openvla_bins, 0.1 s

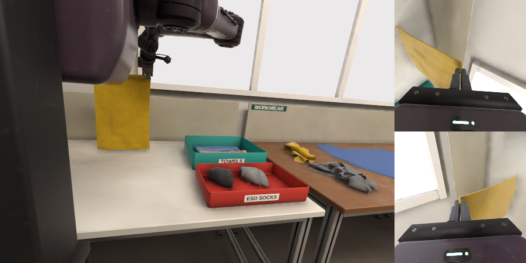R -252 -284 909, -25 35 90, 5 93 -35, 3. L -497 -290 861, 15 34 93, -4 -93 35, 3. Base. Camera 1191, 7 -97 -23

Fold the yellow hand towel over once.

128 128 128 128 128 128 0 128 128 128 128 128 128 0 128 128 128
